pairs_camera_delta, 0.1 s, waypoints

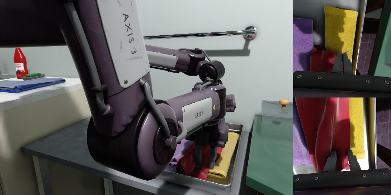R 174 190 642, 7 95 31, 84 11 -53, 28. L 259 114 756, 22 95 21, 85 -8 -52, 2. Base. Camera 1104, -4 -97 -25

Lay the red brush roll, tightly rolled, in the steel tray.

R: position x=-1 y=+0 z=+0 rotation rx=-0.1 ry=-0.1 rz=+0.1 grip=-4 | L: position x=+0 y=+0 z=+0 rotation rx=+0.3 ry=-0.2 rz=+0.5 grip=+2 | base forward=+0 left=+1 turn_left=+0.0
